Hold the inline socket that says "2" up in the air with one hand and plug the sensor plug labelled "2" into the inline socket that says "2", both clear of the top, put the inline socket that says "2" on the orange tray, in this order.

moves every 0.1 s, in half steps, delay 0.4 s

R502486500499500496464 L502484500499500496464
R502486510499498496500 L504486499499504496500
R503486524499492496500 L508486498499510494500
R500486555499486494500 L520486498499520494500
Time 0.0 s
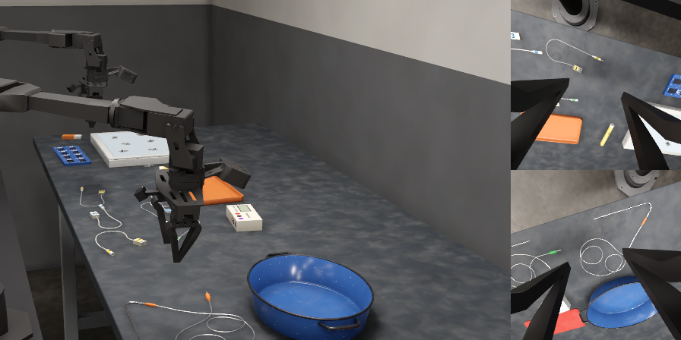C516 R468624564497600500467499594066 L397621784498600501467499594066

R497486588499478494500 L530484498499530494500
R493484620499474494500 L540484498499536494500
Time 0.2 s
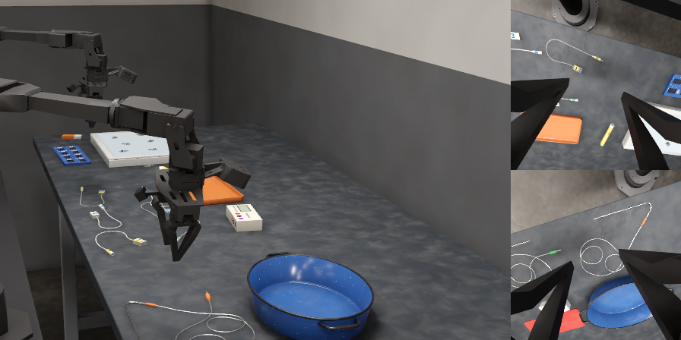C516 R468624564497600500467499594031 L396621784498600501467499595066

R490484636501470494500 L543484500499538494500
R487486645501470494500 L545486501499538494500
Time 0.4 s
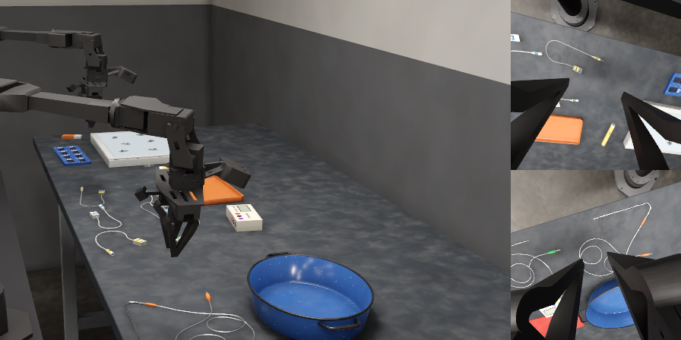C516 R468624566497600500465499594030 L397621784498600501472499596057

R487488645501470494500 L547490503499538496500
R487492645500472492500 L547496503499538496500
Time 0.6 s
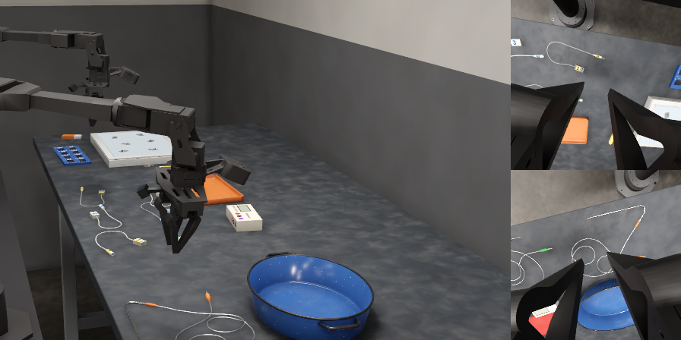C516 R468625575497600500459499591030 L399621784498600500482499598030

R489498643501472494500 L547502503499538494500
R491508642501472494500 L547510501499538494500
